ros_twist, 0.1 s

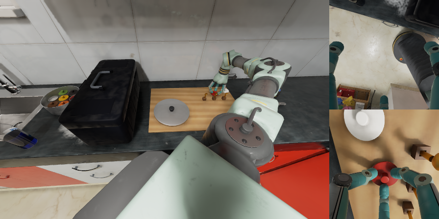R 228 -780 35, 0 0 -100, -26 97 0, 27, tips 0 -22 147, 19 11 147, -19 11 146. L 521 191 435, 0 0 -100, 0 -100 0, 142, tips 0 82 147, 71 -41 147, -71 -41 147. Base. Head -48 48. Camera 77 -62 544, 45 -50 -75, -74 -67 0

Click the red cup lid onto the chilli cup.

right_twist: {linear: {x: 0.000, y: 0.000, z: 0.000}, angular: {x: 0.00, y: 0.00, z: 0.00}}
right_gripper: {position: 0.028}
right_thumb: {thumb_x: 0.000, thumb_y: 0.000, thumb_z: 0.000}
right_index: {index_x: 0.000, index_y: 0.000, index_z: 0.000}
right_middle: {middle_x: 0.000, middle_y: 0.000, middle_z: 0.000}
left_twist: {linear: {x: 0.000, y: 0.000, z: 0.000}, angular: {x: 0.00, y: 0.00, z: 0.00}}
left_gripper: {position: 0.142}
left_thumb: {thumb_x: 0.000, thumb_y: 0.000, thumb_z: 0.000}
left_index: {index_x: 0.000, index_y: 0.000, index_z: 0.000}
left_middle: {middle_x: 0.000, middle_y: 0.000, middle_z: 0.000}
cmd_vel: {linear: {x: 0.000, y: 0.000}, angular: {z: 0.00}}
head: {pan: 0.00, tilt: 0.00}
